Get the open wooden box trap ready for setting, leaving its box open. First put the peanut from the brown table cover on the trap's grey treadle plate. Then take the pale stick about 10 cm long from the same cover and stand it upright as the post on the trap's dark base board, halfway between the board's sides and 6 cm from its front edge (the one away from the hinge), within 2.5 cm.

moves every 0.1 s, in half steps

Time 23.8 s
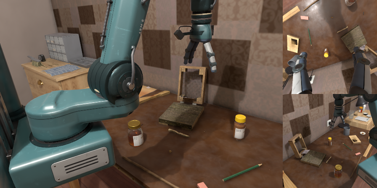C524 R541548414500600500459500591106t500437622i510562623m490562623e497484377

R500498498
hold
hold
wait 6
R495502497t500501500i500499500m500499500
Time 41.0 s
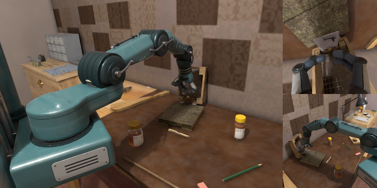C524 R547603487516595527433490574017t500483608i510515609m490515609e505531429

R481456461
R477464463
R478472467
R486484480
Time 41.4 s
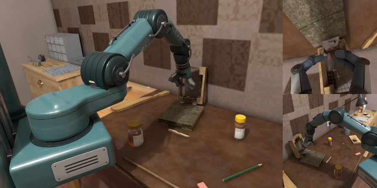C524 R543595481516595527433490574022t500481608i510517609m490518609e504515424

hold
R499500496
hold
R499498492t500502500m500499500
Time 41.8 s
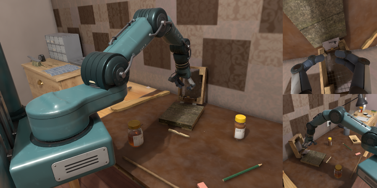C524 R543596480515595527433490574022t500481608i510517609m490518609e504514424

R493502473t500503499i500499499m500498499
R487508450500496498500t500501500i500499500m500499500
R481512426497478492500t500501500i500499500
R481516414492460489500
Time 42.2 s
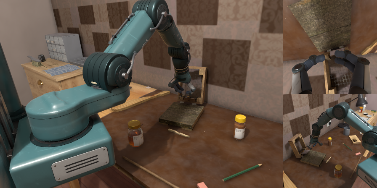C524 R540598468516595527425494566019t500483608i510516609m490517609e504508418

R482518420488446488500m500499500
R481518430483436487500t500501500
R483518436481432487500i500499500
R485518438483432487500m500499500
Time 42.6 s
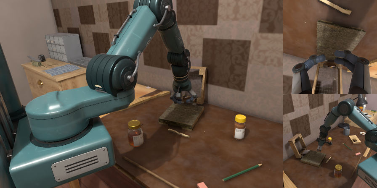C524 R536602453514596523403508523018t500484608i510516609m490516609e506504411

R485518440484434489500
R486518442482432491500
R487520448482432491500
R487524451484432491500
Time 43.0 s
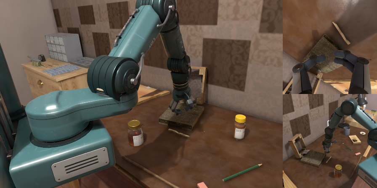C524 R534607441511598517406516471017t500484608i510515609m490515609e508504405

R488526455484430493500
R491530459485432495500
R492542467487440496500
R493552475489452498500e512542498
